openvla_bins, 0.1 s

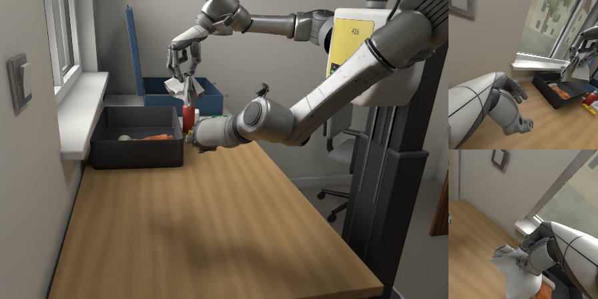R -115 -211 1064, -4 93 36, -95 8 -30, 2, tips 17 43 133, 26 61 135, 8 61 135, -11 47 60. L -28 -21 908, -1 28 96, 100 5 -1, 45, tips 14 -20 134, 26 -81 136, 7 -81 135, -11 -43 71. Base. Camera 551, 5 -93 -36

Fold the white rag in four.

128 128 128 128 128 128 0 128 128 128 128 128 128 128 128 128 128 128 128 130 122 130 133 125 125 102 128 127 128 128 129 128 128 129 128 128 128 128 128 128 128
